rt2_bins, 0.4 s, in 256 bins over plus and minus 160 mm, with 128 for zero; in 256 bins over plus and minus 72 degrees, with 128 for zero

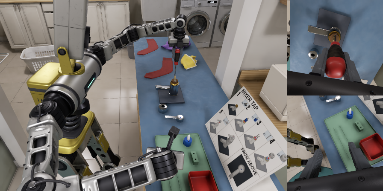R 448 -211 273, 0 71 -71, 100 0 1, 55. L 444 492 286, -1 1 -100, 97 26 0, 29. Base. Camera 456 -670 882, -14 77 -62, 98 18 0

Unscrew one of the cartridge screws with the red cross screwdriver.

0 128 128 128 128 128 128 128 128 128 128 128 128 206 211 128 128 128
